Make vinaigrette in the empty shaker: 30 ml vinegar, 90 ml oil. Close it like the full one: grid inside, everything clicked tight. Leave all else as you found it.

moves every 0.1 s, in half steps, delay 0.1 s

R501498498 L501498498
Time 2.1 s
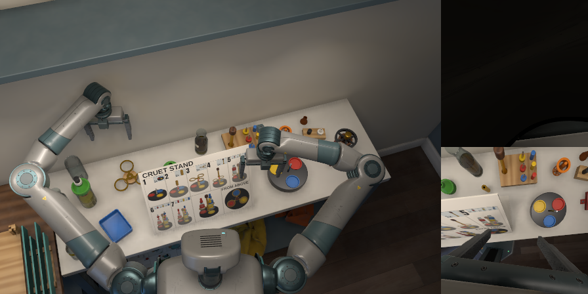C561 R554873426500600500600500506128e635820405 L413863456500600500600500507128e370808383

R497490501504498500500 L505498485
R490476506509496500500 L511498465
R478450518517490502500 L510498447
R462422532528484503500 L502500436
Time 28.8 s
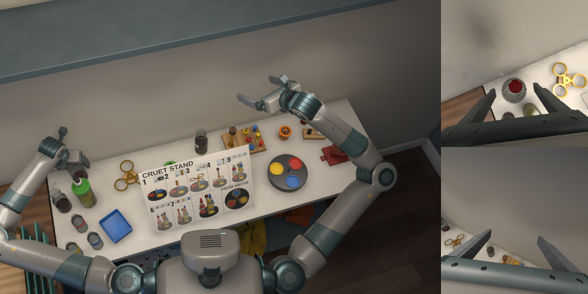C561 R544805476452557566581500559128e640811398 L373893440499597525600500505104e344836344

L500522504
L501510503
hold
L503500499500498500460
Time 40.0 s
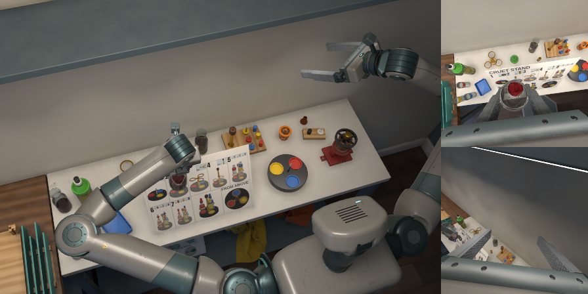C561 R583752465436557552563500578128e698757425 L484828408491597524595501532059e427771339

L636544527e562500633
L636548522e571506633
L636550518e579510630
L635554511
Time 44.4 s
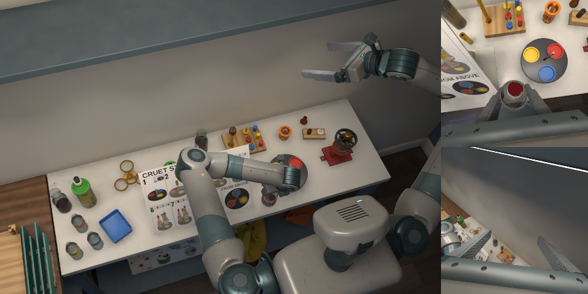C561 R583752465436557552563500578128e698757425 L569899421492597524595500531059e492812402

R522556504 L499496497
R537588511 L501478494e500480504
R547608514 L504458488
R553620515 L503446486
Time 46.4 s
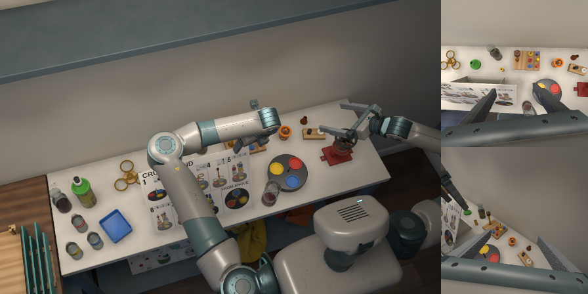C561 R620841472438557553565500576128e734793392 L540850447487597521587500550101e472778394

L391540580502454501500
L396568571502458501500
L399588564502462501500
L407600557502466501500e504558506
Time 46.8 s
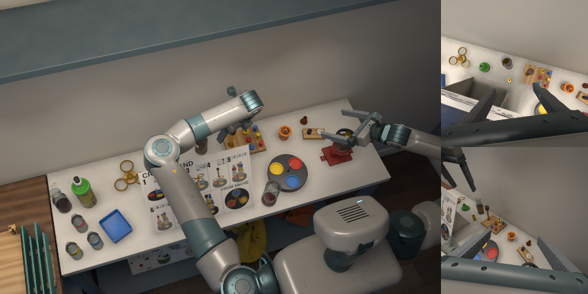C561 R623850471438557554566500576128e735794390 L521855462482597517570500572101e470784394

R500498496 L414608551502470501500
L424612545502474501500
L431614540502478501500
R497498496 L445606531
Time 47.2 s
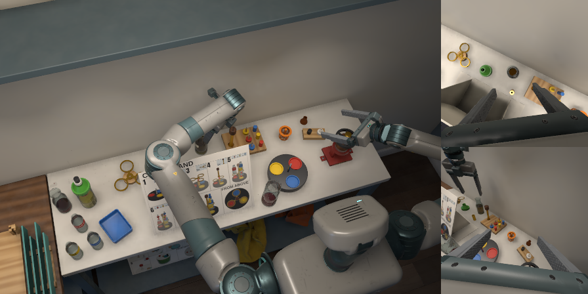C561 R623850471438557554566500575128e735794390 L509870470480597514558501581101e471791394

L459590520
L475560510
L487532503
hold
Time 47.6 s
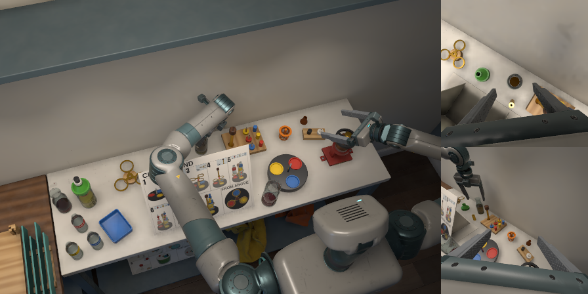C561 R623850471438557554566500575128e735794390 L501886475478597513553501585101e473801394

hold
hold
hold
hold
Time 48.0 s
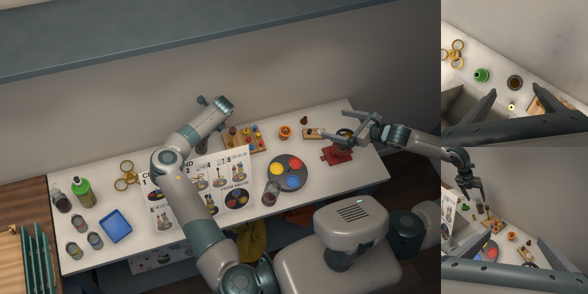C561 R623850471438557554566500575128e735794390 L501887475478597513553500585101e473802394

hold
R495496497
hold
hold
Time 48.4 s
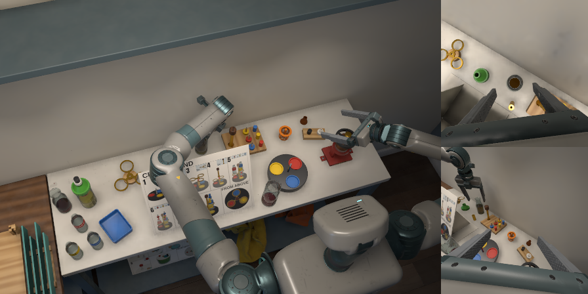C561 R623850471438557554566500575128e735794390 L501887475478597513553500585101e473802394

hold
hold
L495520502
L490546506e521528508
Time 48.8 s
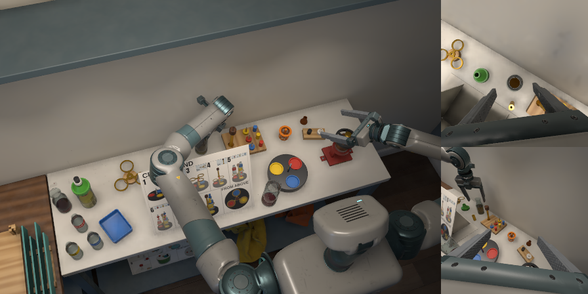C561 R623850471438557554566500575128e735794390 L501887475478597513553500585101e473802394

L484574510e526542506
L480588513
L479584510
L483572507502500501500
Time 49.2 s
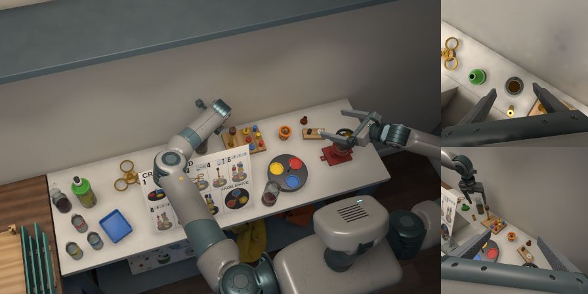C561 R623850471438557554566500575128e735794390 L499898477478597513553501585101e477809395

L486552506
L489538504
L493522501
L496512498
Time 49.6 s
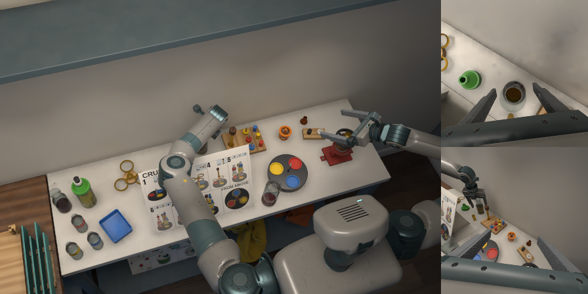C561 R623850471438557554566500575128e735794390 L497907478478597513553501585101e479813395

hold
L499500497500500500460
L499498497500500500460
L500498496500500500460
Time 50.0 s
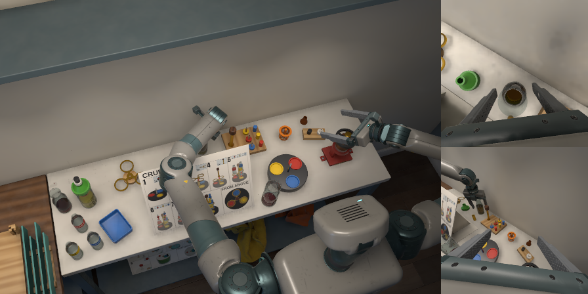C561 R623850471438557554566500575128e735794390 L497908478478597513553500585083e479814395

L500498496500500500460
L499496497500500500490
L499484497500500500490
L499470497500500500490
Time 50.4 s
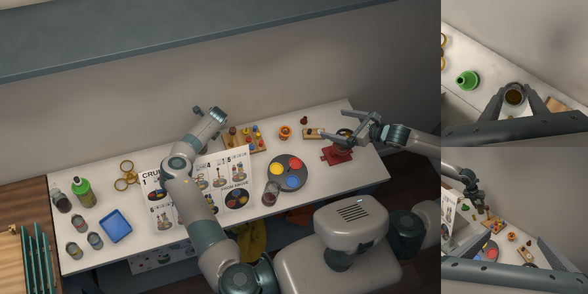C561 R623850471438557554566500575128e735794390 L497908478478597513553500585056e479814395

L499456497
L499450497
L500460496e497476505
hold
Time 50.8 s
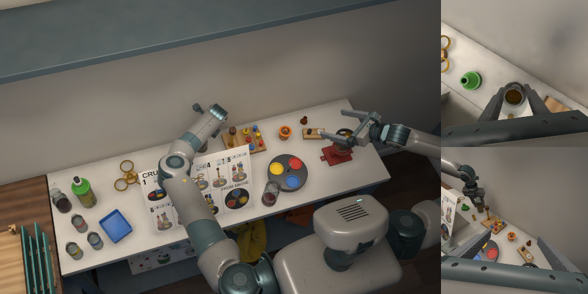C561 R623850471438557554566500576128e735794390 L497903479478597513553500585056e478812395

hold
hold
hold
L506474492
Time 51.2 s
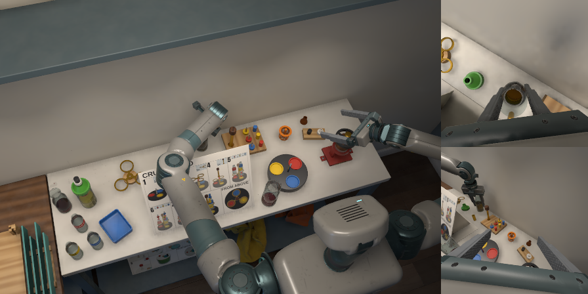C561 R623850471438557554566500575128e735794390 L497901478478597513553501585056e477809395

L517450488
L533418483
L547398476
L563384471e498434508
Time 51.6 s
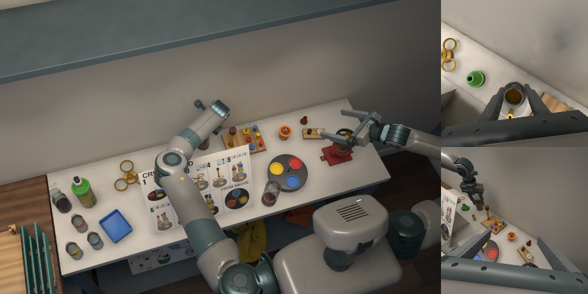C561 R623850471438557554566500576128e735794390 L500893477478597514553500585056e475804395

L577380466500498500500e509430513
L588382466e519432516
L597388465e531438520
L609398465499498497500e543446526
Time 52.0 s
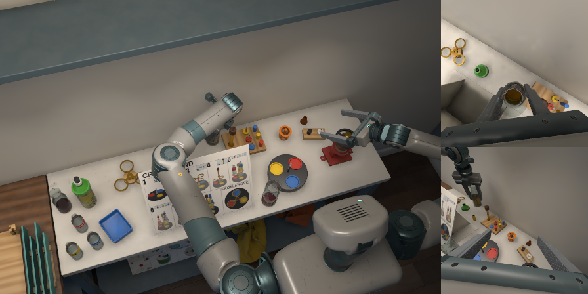C561 R623850471438557554566500575128e735794390 L512875473478596514552500585056e476793397

L617412466e554454527
L629432465500496496500e564470529
L636450464500496496500e575480533
L640470464499496493500e577490529
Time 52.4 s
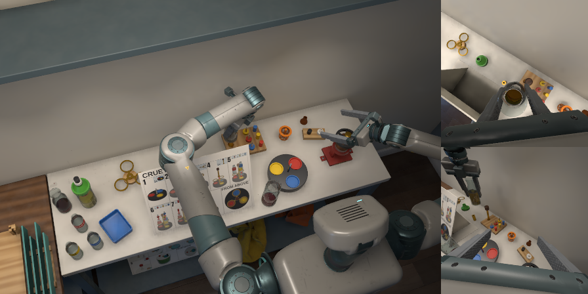C561 R623850471438557554566500575128e735794390 L528863468479597513552500586056e482787400

L641484463500498491500e579502530
L639502457499498488500e575516528
L638516450498498486500e572524522
L635532439499496484500e561532517
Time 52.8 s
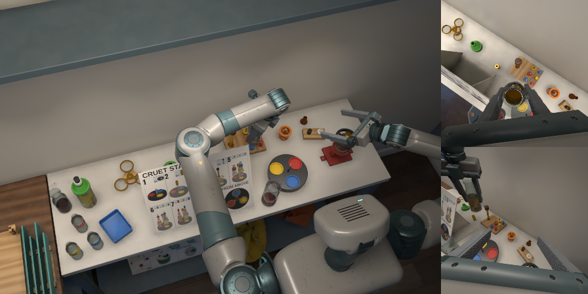C561 R623849471438557554566500575128e735794390 L554860462483598512550498587056e496788405

L630542430498496481500
L620552419499498479500
L611558410497498479500
L598564401496498476500
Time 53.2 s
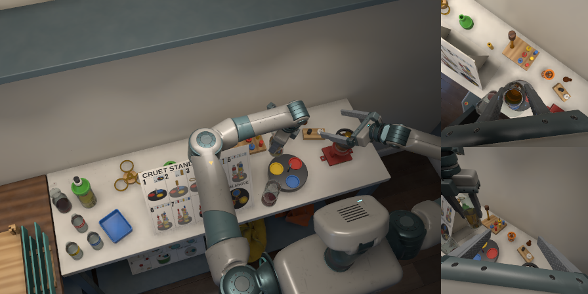C561 R623850471438557554566501576128e735794390 L574868452492599512548493588056e503795407

L588568394495498473500e502574492
L576570386496498471500e489580486
L566572383495498469500e477584480
L551568387496496467500e464586473
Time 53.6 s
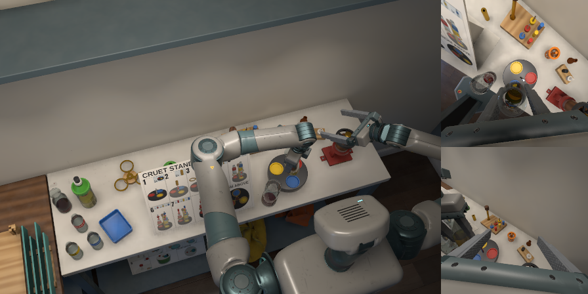C561 R623849471438557554566500576128e735794390 L587878438504599510546489588056e503804406

L536560400496496467500
L518544422495498469500
L501528447496498471500
L497512470496500471500
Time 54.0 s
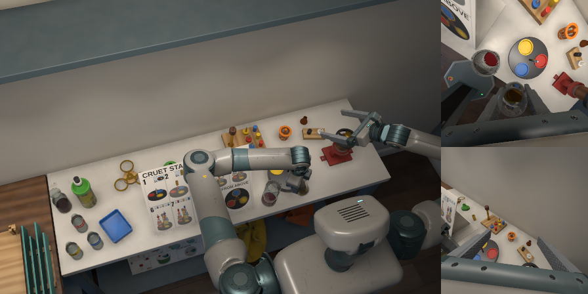C561 R623850471438557554566500576128e735794390 L594888422521597509542483589056e496817401

L496502485496500467500
L499494493497500461500
L500488496497500456500
L503484495497500452500
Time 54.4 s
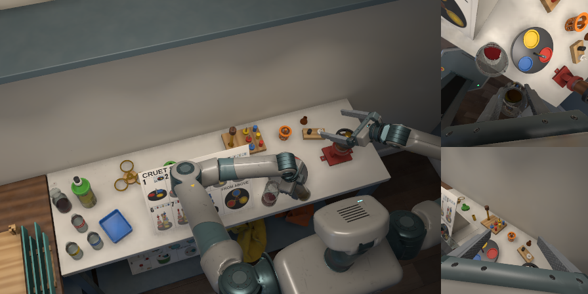C561 R623850471438557554566500576128e735794390 L594890419538592507538478590056e486825395

L502480496497500452500
L503480499498500454500
L501480498497500461500e455536451
L500484500498498472500
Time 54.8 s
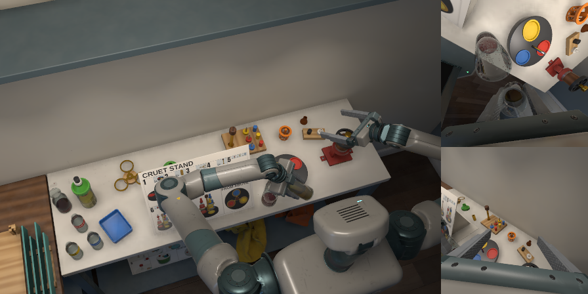C561 R622849471438557554566500576128e735794390 L595887418563578505531470590056e473836382

hold
hold
L499496497501500498500
hold
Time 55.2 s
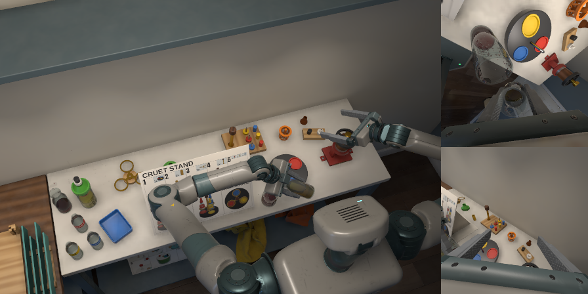C561 R623850471438557554566500575128e735794390 L595886419569572505527468591056e471837380

hold
hold
hold
L500496496
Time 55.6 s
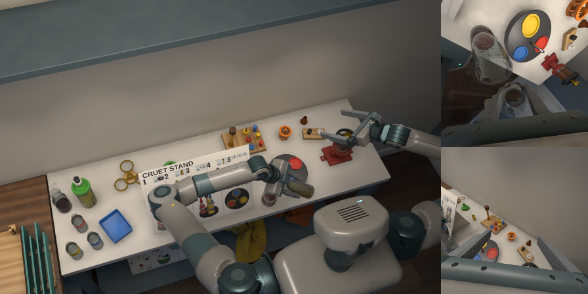C561 R623850471438557554566500575128e735794390 L595886419569572505527468591056e471837380

L501496494
hold
hold
hold
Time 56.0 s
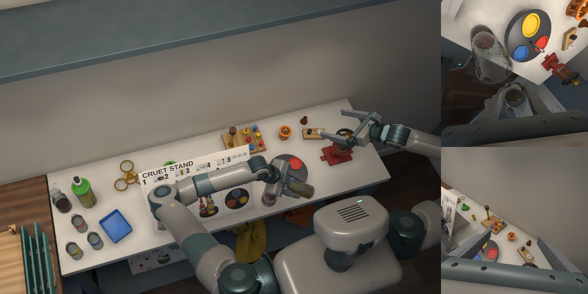C561 R623850471438557554566500575128e735794390 L595886418569572505527468591056e471837380

hold
hold
hold
hold
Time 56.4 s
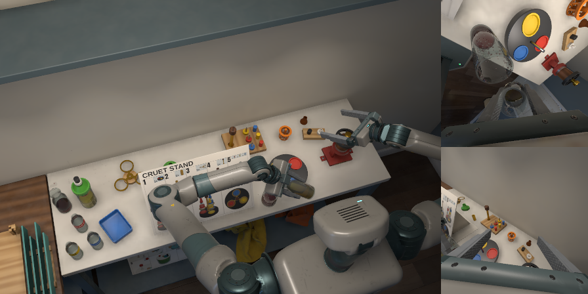C561 R623850471438557554566500575128e735794390 L595886418569572505527468591056e471837380

hold
hold
L499492497498500490500
L501486498498500481500
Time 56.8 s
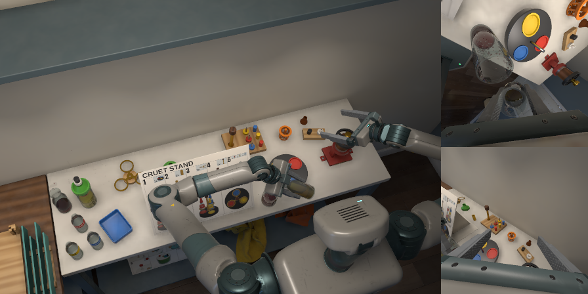C561 R623850471438557554566500575128e735794390 L595886418569572505527468591056e471837380

L502480496497500470500
L502476496498500463500
L502472496498500459500
L501470498497500456500
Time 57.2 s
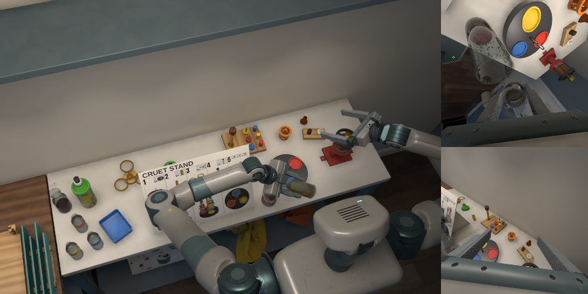C561 R623850471438557554566500576128e735794390 L596884418578562503523466591056e468841375

L501470498498500459500
L498472499498498463500
L498478499500498473500
L497484496500498482500
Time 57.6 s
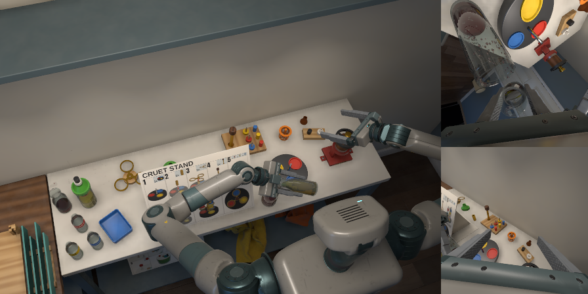C561 R623850471438557554566500576128e735794390 L596879418591542503514463592056e466852365

L499488497499500488500
L499490497499500493500
L499492497499500493500
L499492497499500493500
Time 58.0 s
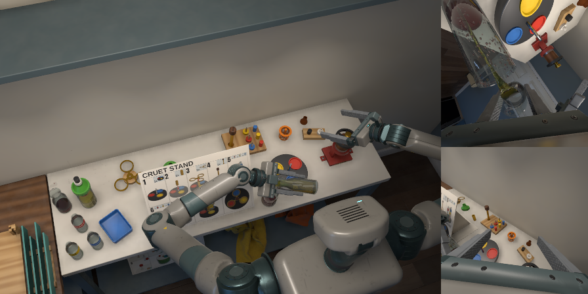C561 R623850471438557554566500575128e735794390 L596878418593536503512462592056e467854363

L497492496499500493500
L497492496501500494500
L497492496501500494500
L497492496501500494500
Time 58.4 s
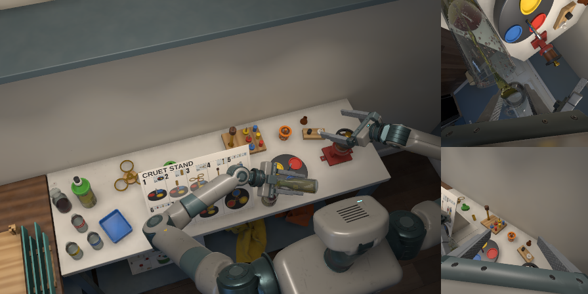C561 R623850471438557554566500575128e735794390 L596877418594533503511462592056e467856362

L499492497499500493500
L499492497499500493500
L499492497499500493500
L497492496501500494500
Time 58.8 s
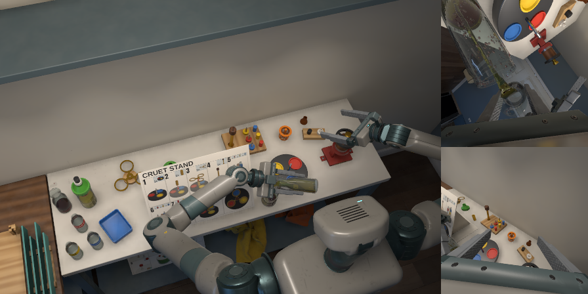C561 R623850471438557554566500575128e735794390 L596876418596529503509462592056e468858360

L497492496501500494500
L497492496500500496500
hold
L499496497
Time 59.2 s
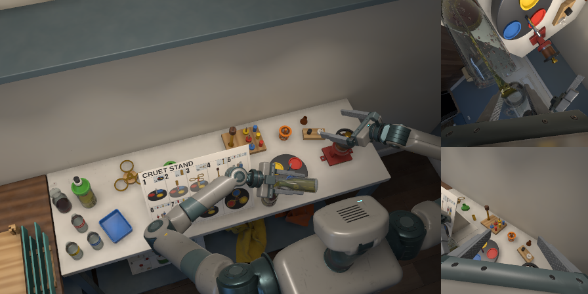C561 R623850471438557554566500575128e735794390 L596876418596527503508462592056e468859359

hold
hold
hold
hold
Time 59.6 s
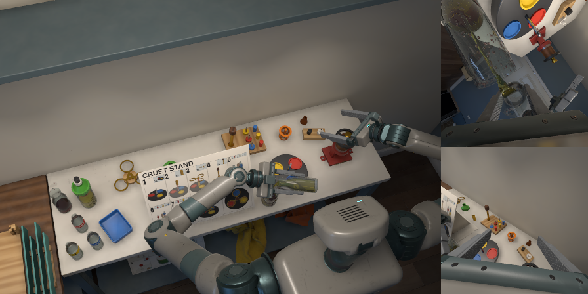C561 R623850471438557554566500575128e735794390 L596876418596526502508462592056e468859359

hold
hold
hold
hold
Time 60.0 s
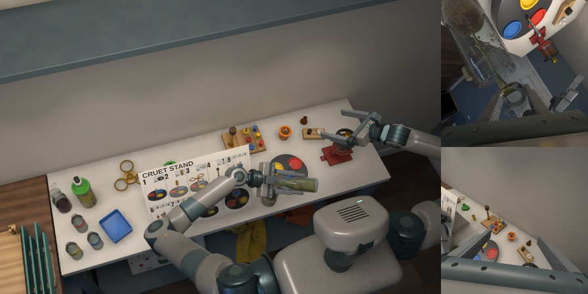C561 R623850471438557554566500575128e735794390 L596876418596526502508462592056e468859359

hold
hold
hold
hold
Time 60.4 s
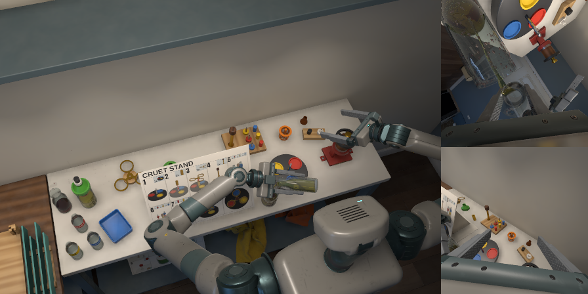C561 R623850471438557554566500575128e735794390 L596875418596526502508462592056e468859359

hold
hold
hold
hold
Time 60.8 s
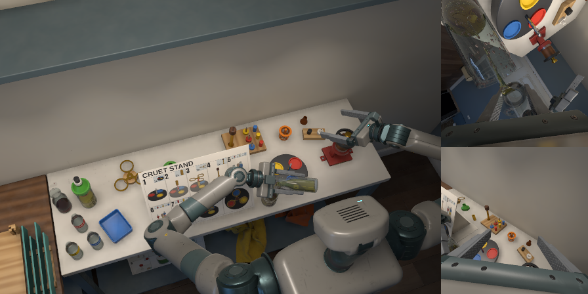C561 R623850471438557554566500575128e735794390 L596875418596526502508462592056e468859359

hold
L499498497
L499502497502500505500
L499508497501500512500
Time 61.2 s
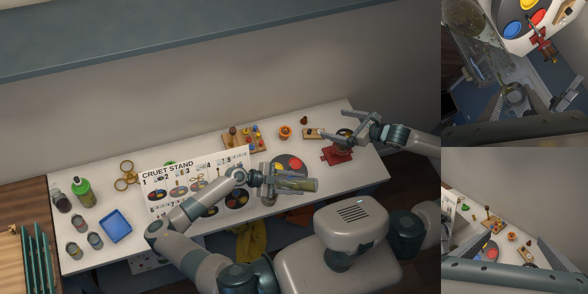C561 R623850471438557554566500575128e735794390 L596876418596526503508462592056e468859359

L500514496501500521500
L499520497502500528500e489446546
L500520496504500529500e491442549
L499518497503500526500
